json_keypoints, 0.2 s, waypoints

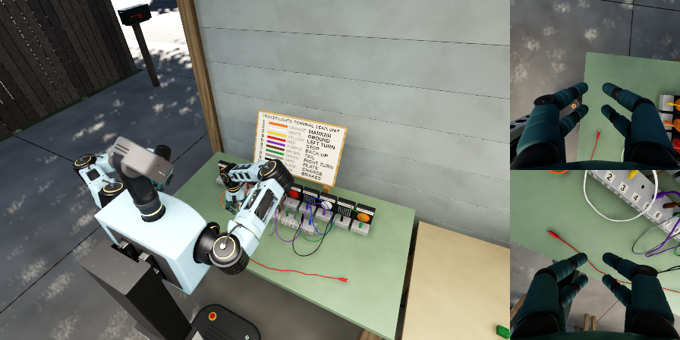R 424 2 199, -1 -3 -100, 51 -86 2, 20, tips 19 -18 130, 19 18 130, -19 18 131, -19 -19 131. L 318 342 318, 1 42 -91, 100 8 5, 19, tips 19 18 131, 19 -17 131, -19 -18 131, -19 17 131. Base. Camera -211 -536 1154, 63 41 -66, 49 -87 -9
{"right": {"points": [425.0, 5.6, 318.8, 413.9, 19.1, 198.4, 434.1, -15.2, 199.3], "thumb": [18.6, -17.9, 130.4], "index": [18.6, 18.1, 130.5], "middle": [-18.6, 18.5, 130.7], "ring": [-18.6, -18.5, 130.6]}, "left": {"points": [316.5, 291.6, 426.8, 337.1, 343.1, 318.6, 298.6, 340.1, 316.8], "thumb": [18.6, 17.6, 130.7], "index": [18.6, -17.4, 131.1], "middle": [-18.6, -17.6, 130.8], "ring": [-18.6, 17.4, 130.7]}, "base": [0.0, 0.0, 0.000]}

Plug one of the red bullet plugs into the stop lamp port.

{"right": {"points": [428.2, -20.4, 311.2, 426.2, -9.2, 190.5, 436.7, -41.6, 192.1], "thumb": [18.6, -14.9, 129.4], "index": [18.6, 12.1, 128.5], "middle": [-18.6, 11.5, 128.7], "ring": [-18.6, -12.5, 128.6]}, "left": {"points": [313.8, 267.5, 408.8, 335.0, 327.6, 305.3, 296.3, 325.4, 303.4], "index": [18.6, -18.0, 130.9], "middle": [-18.6, -17.6, 130.9], "ring": [-18.6, 17.2, 130.7]}, "base": [-0.1, 0.0, 0.000]}
